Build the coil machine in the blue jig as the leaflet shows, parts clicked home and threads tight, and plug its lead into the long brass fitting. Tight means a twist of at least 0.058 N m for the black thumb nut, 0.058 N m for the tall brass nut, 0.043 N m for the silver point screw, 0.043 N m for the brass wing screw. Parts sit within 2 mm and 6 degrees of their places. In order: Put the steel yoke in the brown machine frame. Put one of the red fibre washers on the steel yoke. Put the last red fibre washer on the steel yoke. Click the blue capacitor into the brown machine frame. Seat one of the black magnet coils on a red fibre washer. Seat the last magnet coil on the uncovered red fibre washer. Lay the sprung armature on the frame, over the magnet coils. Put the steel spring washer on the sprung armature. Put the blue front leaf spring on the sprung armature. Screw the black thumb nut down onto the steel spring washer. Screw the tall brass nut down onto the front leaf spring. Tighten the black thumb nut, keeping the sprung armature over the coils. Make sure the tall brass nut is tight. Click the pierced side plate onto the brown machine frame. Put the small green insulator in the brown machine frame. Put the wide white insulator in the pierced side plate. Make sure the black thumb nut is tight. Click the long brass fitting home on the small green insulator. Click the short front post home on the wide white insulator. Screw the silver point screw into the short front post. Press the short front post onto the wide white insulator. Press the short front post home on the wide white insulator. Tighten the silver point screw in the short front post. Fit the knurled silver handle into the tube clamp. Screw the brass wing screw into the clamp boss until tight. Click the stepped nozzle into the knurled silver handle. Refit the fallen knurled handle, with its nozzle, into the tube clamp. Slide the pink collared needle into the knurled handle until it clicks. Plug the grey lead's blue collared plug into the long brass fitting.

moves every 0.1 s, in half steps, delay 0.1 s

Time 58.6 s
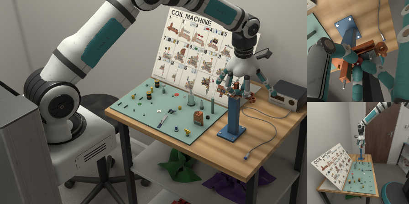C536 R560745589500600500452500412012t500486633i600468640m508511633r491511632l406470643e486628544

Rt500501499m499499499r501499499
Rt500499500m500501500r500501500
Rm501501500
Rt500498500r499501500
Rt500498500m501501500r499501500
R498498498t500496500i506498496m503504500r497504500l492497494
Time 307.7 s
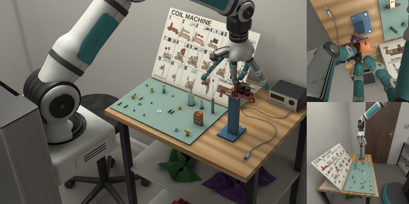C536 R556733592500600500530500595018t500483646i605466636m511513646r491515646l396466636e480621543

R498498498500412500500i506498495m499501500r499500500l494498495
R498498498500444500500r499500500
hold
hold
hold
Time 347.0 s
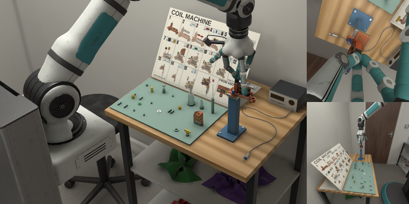C536 R556729592500600500592500538000t500497646i606466636m507506648r494506650l395466636e479620542

R498500500500484500500t500483502m508514501r496508496l493498494
R498500498t500483501i505498496m506512500r493512498l494498495
Rm504507500r495508499l496499497
hold
Rt500499500
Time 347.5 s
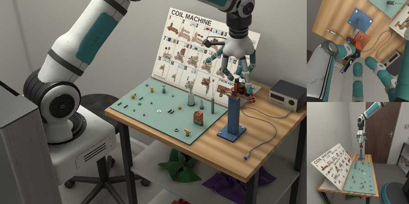C536 R556729592500600500588500548026t500478647i611464631m513518647r488516646l387463629e480620543

hold
R500504498t500501500m500499500
R500508498
R500510498
R498508498
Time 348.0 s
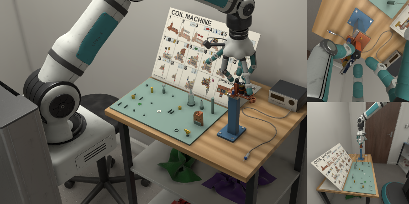C536 R556731592500600500588500548028t500478646i611464631m513518647r487518647l387463629e480621543

R498504498
hold
hold
R500498498500522498500
R500498498500538498500
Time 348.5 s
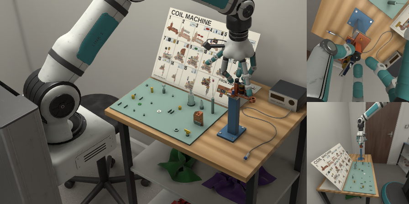C536 R556732592501600500590499543028t500478646i611464631m513517647r487518647l387463629e480621543

R498498498500530500500
hold
hold
hold
R500500498500504500500
R500500498500506500500
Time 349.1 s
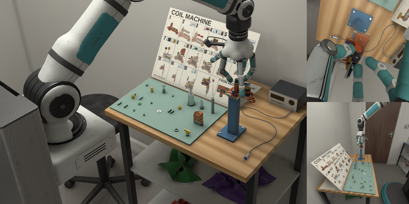C536 R556732592501600500595499531028t500478646i611464631m513517647r487518647l387463629e480621543

R500498498500504500500
hold
hold
R498498496500504500500
R498498498500508500500
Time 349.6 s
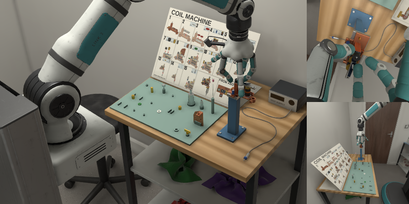C536 R556732592500600500596500528028t500478646i611464631m513517647r487518647l387463629e480621543

hold
hold
R500498496500502500500
hold
hold
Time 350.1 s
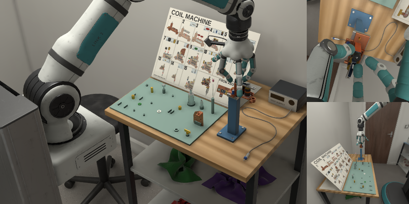C536 R556732592500600499597500524028t500478646i611464631m513517647r488518647l387463629e480621543

R498498498502462500500
R498498498502424500500
R500500498500408500500
R500502496500408500500
R500502496500408500500
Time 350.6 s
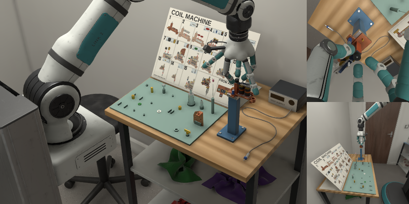C536 R556732592500600500566500575028t500478646i611464631m513517647r487518647l387463629e480621543

R500500494500408500500
R498500496500408500500
R498498496500408500500
R500498498500408500500
R500498498500414500500
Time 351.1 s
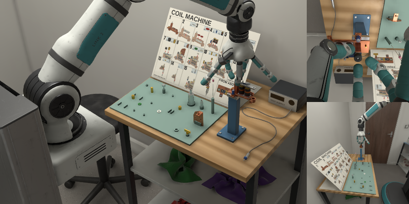C536 R556732592500600500486500599028t500478646i611464631m513517647r487518647l387463629e481621543

R498498498500446500500
R498498498500480500500
hold
hold
R500500498500534498500
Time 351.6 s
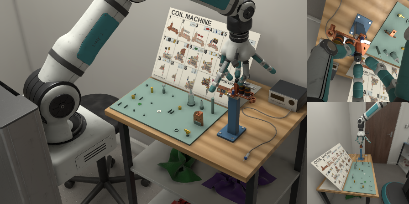C536 R556733592500600500463500593028t500478646i611464631m513517647r487518647l387463629e481621543

R500502498500560498500
R498500498502546500500
hold
R500498498500504500500
hold
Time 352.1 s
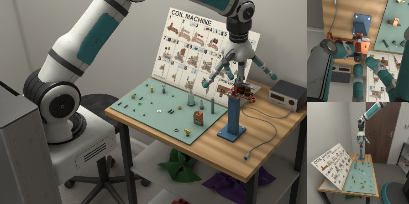C536 R556733592500600501492499600028t500478646i611464631m513517647r487518647l387463629e480621543

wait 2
Rt500503500m498497500r502497500
Rt500505500m497496500r503496500
Rm497496500r503495500
Rt500505500m496495500r503495500
Rt500505500m496495500r503495500
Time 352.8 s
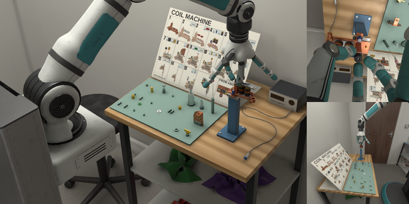C536 R556733592500600500492500600019t500483646i611464631m510514647r490514647l387463629e481621543

Rt500505500m496495499r503495499
Rt500505500m496495499r504495499
Rt500501500m499498499r501498500
Rt500511493i500500499m493490493r506491494l502501501
Rt500522484i497501502m487482485r512484486l504501504
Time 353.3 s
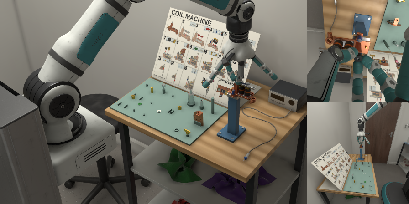C536 R556733592500600500492500600011t500487648i611464631m508511648r492510648l387463629e481621543

Rt500529477i494502505m483477479r516478480l506502505
Rt500527478i494502505r515479481l506502505
Rt500526479i496501503r514480482l506502505
Rt500526480i498501502m485477481l506502505
Rl506502504
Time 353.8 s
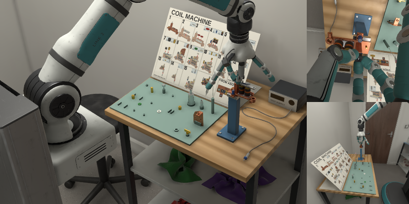C536 R556733592500600500492500600007t500489645i601467639m506510647r495509646l395466636e481621543

Rm486476480l506502504
Ri499500500l506502504
Ri496501502
Ri496501503
Ri483505508r513479483
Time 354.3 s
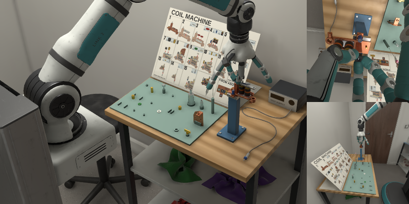C536 R556733592500600501492499600007t500489645i598468641m506510647r495509646l403469642e481621543

Ri483506508
Ri483506508
Ri483506506
Ri482506505
Ri482506504
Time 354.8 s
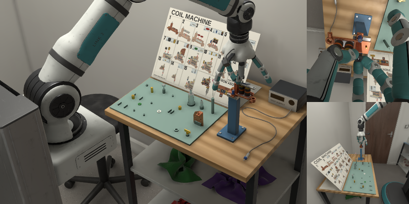C536 R556733592500600501492499600007t500489645i572477652m506510647r494509646l404469642e481621543

Ri482506503
Ri482506501
Ri482506500m485476480
hold
hold
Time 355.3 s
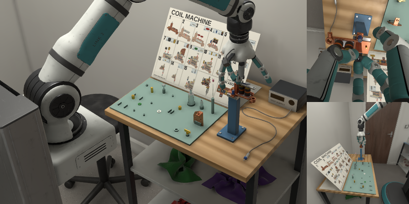C536 R556733592500600501492499600007t500489645i546485655m506510647r494509646l404469642e481621543

Ri497501498
Ri486504499
Ri483506497
Ri483505496
Ri483505495
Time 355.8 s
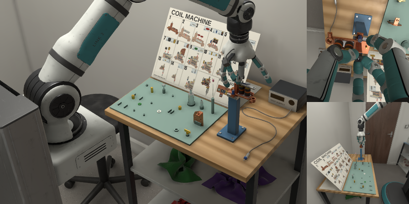C536 R556733592500600501492499600007t500489645i529491652m506510647r494509646l404469642e481621543

Ri484505494
Ri484505493
Ri485505492
hold
Ri486505491
Ri486505491
hold
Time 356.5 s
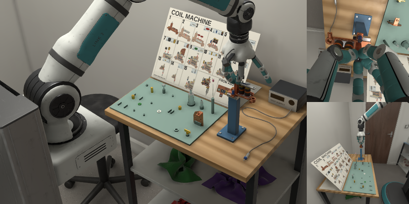C536 R556733592500600501492499600007t500489645i512496645m506511647r494509646l404469642e481621543

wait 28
R498496498500542500500
R498496498500582500500
R498496498500566500500
R500496498500526500500
hold
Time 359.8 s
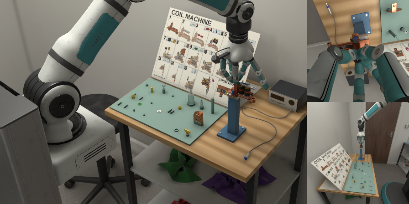C536 R556733592500600500530500595007t500489645i510494644m507508646r496511646l404469642e480621543

hold
hold
hold
R502496498500508500500
R502496498500516500500
hold
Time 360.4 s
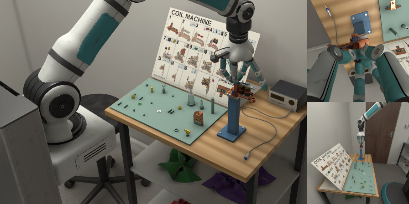C536 R556733592500600500535500594007t500489645i510494644m508508646r497512646l404469642e481621543

hold
hold
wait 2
R500496498500508500500
R500496498500516500500
hold
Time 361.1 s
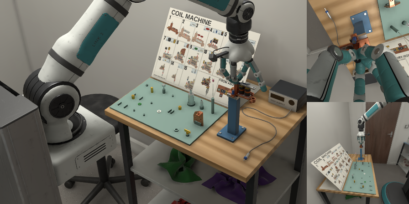C536 R556733592500600500542500591007t500490645i509493644m509508646r497512646l404469642e481621543

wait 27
Rt500524482i494506496m483480482r511478484
Rt500512492i497504498m492490492r504488493
Rt500499500i501501500m501500500r499500500
Rt500499500i501501500r498500500
Rt500499500i501501499m501500500r498500500
Rt500499499i500502499m500500499r498500499
Rt500498499i510498504m501502499r497501500l498499499
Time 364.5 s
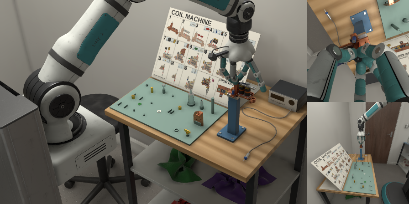C536 R556733592500600500544500590012t500487646i512493645m511509647r497514646l404469642e481621543

Rt500493500i550486509m502507499r493504500l491497494
Rt500489501i573479502m503510500r491505500l490497493
Rt500493501i570480493m502507500r493504500l490497492
Ri551485483m501504501r496502501l492497493
Rt500501501i533490480l494498494
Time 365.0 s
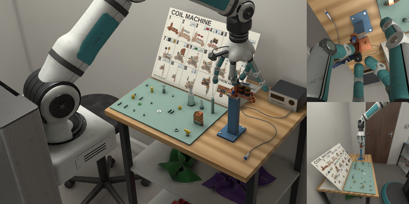C536 R556733592500600500545500590027t500477646i577475652m513517646r489518646l394466635e481621543

Rl494498494
Ri512496490l496499496
hold
hold
R500496498500480500500i506498495
